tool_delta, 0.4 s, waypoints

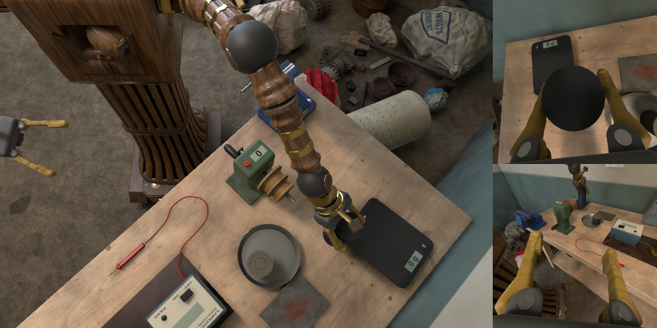R -433 766 315, 94 30 -14, -23 28 -93, 100. L 253 881 142, 52 76 -39, -61 1 -80, 72. Camera 1057, 0 94 34, 100 0 0

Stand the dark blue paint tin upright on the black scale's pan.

R500500500500500500500 L560414561491500508491
